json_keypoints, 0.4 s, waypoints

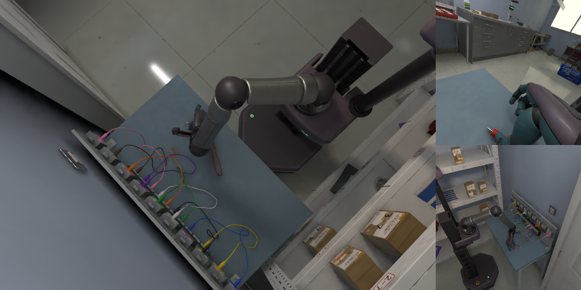R 415 -293 35, 6 -37 -93, -88 -45 13, 39, tips 15 8 121, 15 81 117, 7 44 74, -10 40 66, -21 40 59. Base. Camera 570 37 1497, -10 -11 -99, -74 68 0
{"arm": {"points": [407.5, -248.5, 146.2, 440.8, -279.9, 31.4, 388.4, -306.8, 38.9], "thumb": [15.4, 8.3, 121.1], "index": [15.2, 81.4, 116.8], "middle": [6.7, 44.0, 74.0], "ring": [-9.7, 40.2, 65.9], "little": [-21.1, 39.6, 59.0]}, "base": [0.0, 0.0, 0.000]}

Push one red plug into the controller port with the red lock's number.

{"arm": {"points": [437.2, -216.5, 144.2, 477.3, -258.5, 37.7, 446.4, -276.5, 39.2], "thumb": [17.1, 25.6, 106.5], "index": [17.5, 65.2, 107.7], "middle": [6.7, 44.0, 74.1], "ring": [-9.7, 41.0, 66.1], "little": [-21.6, 39.6, 58.3]}, "base": [-0.1, 0.0, 0.000]}
